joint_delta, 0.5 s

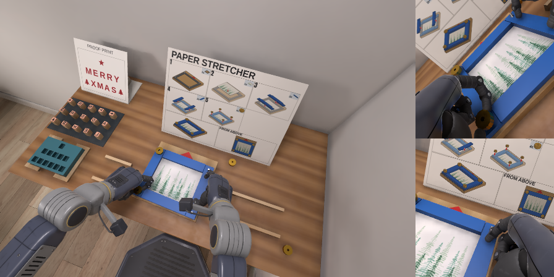R joints -9 -13 -4 100 14 -46 16, 406 -59 846, 2 43 -90, 100 -3 0, 44, tips 18 7 124, 15 89 124, 6 43 74, -10 40 66, -22 39 59. L joints 2 -25 -10 111 1 -49 -9, 338 128 833, 0 0 -100, -97 25 0, 6, tips 6 -32 107, 29 -61 108, 7 -45 70, -10 -41 62, -22 -40 56. Torso joints 686. Base. Camera 261 -104 1470, 45 12 -88, 33 -94 4

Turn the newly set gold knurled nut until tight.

R500503500489500494500502t498498500i499500500m500500500r500500500l500500500 L500502501499501499499509t513505499i489493499m500500499r500500500l501500499 B500500500
